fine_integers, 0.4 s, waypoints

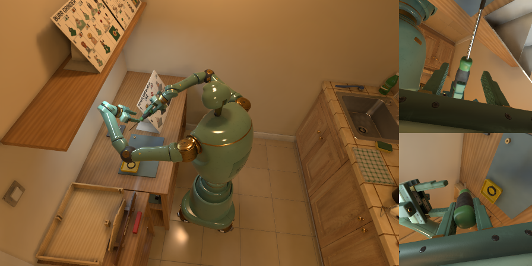R 493 180 1085, 23 77 -59, -18 -56 -81, 29. L 515 254 1085, -22 -72 -66, 96 -29 0, 60. Camera -415 776 2195, 40 -50 -77, -72 -69 7
49301,18037,108489,-21829,3337,-1571,2856,51539,25415,108479,19985,14758,-9085,5991

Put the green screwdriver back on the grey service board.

49293,18042,108517,-21813,3333,-1577,0,50757,22438,105826,19980,14761,-9086,5991
